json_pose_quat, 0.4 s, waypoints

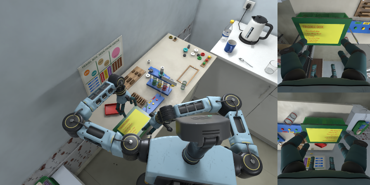R 284 165 206, 13 32 -94, -90 44 2, 84, tips 18 -50 131, 19 50 131, -19 50 131, -19 -50 131. L 367 312 207, -19 -29 -94, 87 -49 -2, 84, tips 18 50 131, 19 -50 131, -19 -50 132, -19 50 131. Base. Camera -184 178 1190, 57 7 -82, 15 -99 1
{"right": {"position": [0.284, 0.165, 0.206], "rotation": [0.144, -0.522, 0.835, 0.102], "gripper": 0.084, "thumb": [0.018, -0.050, 0.131], "index": [0.019, 0.050, 0.131], "middle": [-0.019, 0.050, 0.131], "ring": [-0.019, -0.050, 0.131]}, "left": {"position": [0.367, 0.312, 0.207], "rotation": [0.078, 0.850, 0.498, -0.155], "gripper": 0.084, "thumb": [0.018, 0.050, 0.131], "index": [0.019, -0.050, 0.131], "middle": [-0.019, -0.050, 0.132], "ring": [-0.019, 0.050, 0.131]}, "base": [0.000, 0.000, 0.000]}

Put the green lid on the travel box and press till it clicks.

{"done": true}
